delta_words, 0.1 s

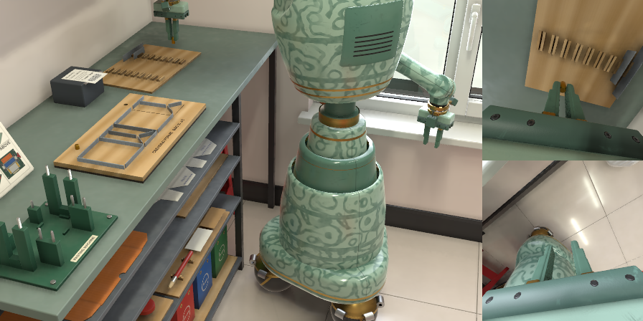R 640 1103 1912, -1 100 0, 78 1 -62, 30. L -248 776 2105, 0 100 1, -95 0 32, 11. Base. Camera 1652, -1 52 85, 100 2 0

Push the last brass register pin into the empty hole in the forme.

R right 0 L left 11 up 14 near 41 tipaway 0 close 11 B500500500
